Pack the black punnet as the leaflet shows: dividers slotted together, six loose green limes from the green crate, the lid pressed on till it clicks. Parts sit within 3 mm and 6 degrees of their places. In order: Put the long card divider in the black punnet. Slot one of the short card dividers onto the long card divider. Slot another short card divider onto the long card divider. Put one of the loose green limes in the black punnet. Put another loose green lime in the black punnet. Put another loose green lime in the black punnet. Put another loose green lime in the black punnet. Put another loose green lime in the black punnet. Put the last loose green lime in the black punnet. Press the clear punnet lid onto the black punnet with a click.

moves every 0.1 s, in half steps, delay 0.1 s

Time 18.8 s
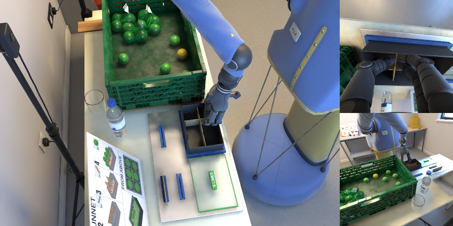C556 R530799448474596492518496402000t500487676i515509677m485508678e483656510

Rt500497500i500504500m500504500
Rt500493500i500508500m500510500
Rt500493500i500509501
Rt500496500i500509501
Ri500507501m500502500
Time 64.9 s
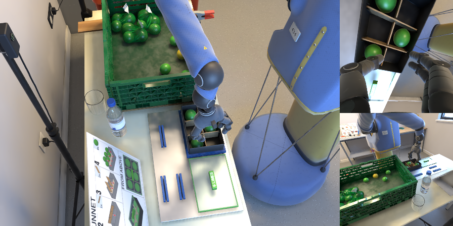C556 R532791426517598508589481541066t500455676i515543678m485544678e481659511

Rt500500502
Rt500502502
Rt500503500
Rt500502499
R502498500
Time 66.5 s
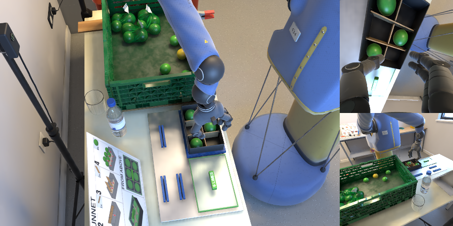C556 R531785426517598508589481541064t500457677i515543678m485544678e482656513

hold
hold
R500498498500492500500t500509500i500492500m500492500
R496500497498484502500t500513500i500488500m500488500e505490497
R493500495496474501500t500513500i500488500m500488500
R491500495493468503500t500513499i500488500m500488500
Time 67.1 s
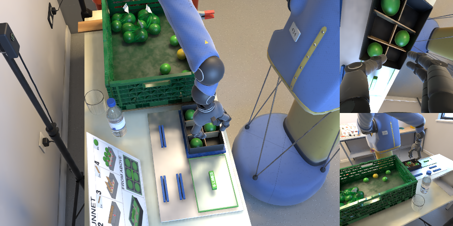C556 R530785426516598508586482548048t500466677i515535678m485537678e483655512

R491500495493464503500t500513500i500488500m500488500
R491502495493464503500t500513500i500488500m500488500
R491502495493464503500t500505500i500489500m500488500
R491500495495464503500t500504500i500495500m500494500
R491500495495464503500i500496500m500494500e509484491
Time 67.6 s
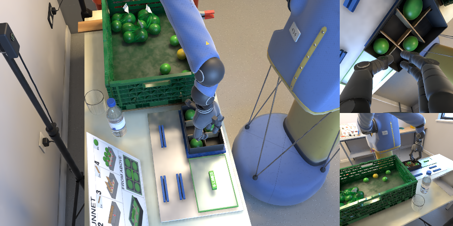C556 R527786425511599507565487575016t500481677i515519678m485520678e484652511

R491500495493464503500t500504499i500499499m500499499
R491502495493464503500t500508497i500495498m500495498
R491502495493464503500t500501500i500499500m500498500
R491502495493464503500t500498501
R490500496493464503500i500501501
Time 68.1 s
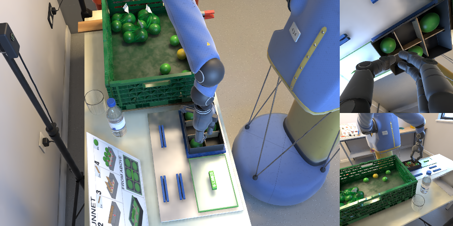C556 R524787424507600505537493593006t500486676i515515677m485515677e486648509

R490500496493464503500
R489500494493464503500e504490503
R489500494493464503500
R491500495493464503500
R491502495493464503500
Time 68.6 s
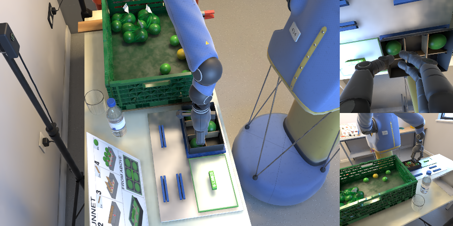C556 R520788422504600500501500600010t500483677i515516678m485515678e487646510

R489502494493464503500
R489500494493464503500
R491500495495466503500
R492500497495474503500
R494502497496482501500
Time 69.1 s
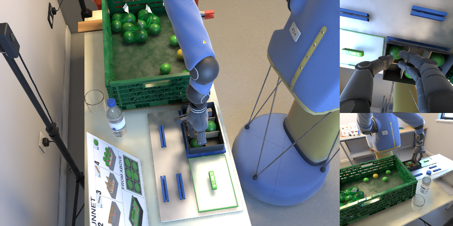C556 R517788421502600496471504595010t500483677i515516678m485515678e487645512

R498510498498490502500e498504500
R500518498
R502518498
R502514500500502500500
R504508503500508500500
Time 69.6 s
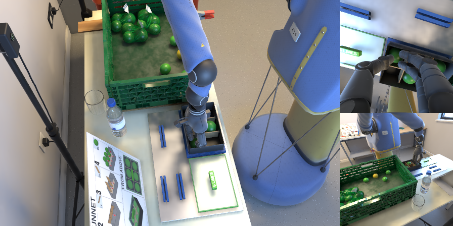C556 R516792421502600495466505594010t500483677i515516678m485515678e487646511

R504504503500516500500
R503502505500526500500
R503500505500532500500t500502499
R501500504500530500500
R501500504500522500500
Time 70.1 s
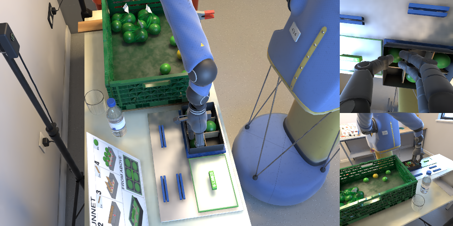C556 R517793422501600494485506599011t500482677i515516678m485516678e485648513

R504500503502512500500i500499500
Rt500502499
hold
Rt500502499
Rt500498499i500504500m500505500
